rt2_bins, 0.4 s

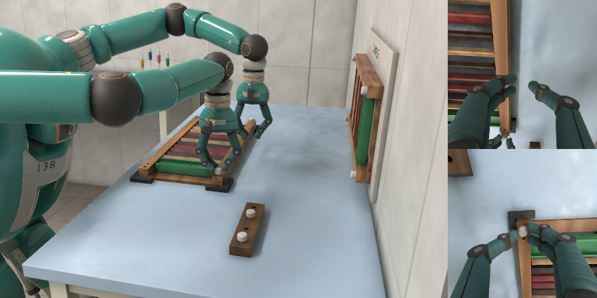R 498 128 58, 3 -1 -100, -100 1 -3, 13, tips 0 -15 144, 12 15 146, -12 15 146. L 542 327 79, 0 -1 -100, 100 -1 0, 19, tips 0 19 145, 12 -17 147, -12 -18 147. Base. Camera 724 -796 458, -21 91 -35, 97 23 1

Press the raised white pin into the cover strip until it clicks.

0 113 128 131 129 113 128 218 128 125 129 128 129 128 128 130 128 128 128 128 128 128 128 216 128 128 128 128 128 128 128 128 128 128 128 128
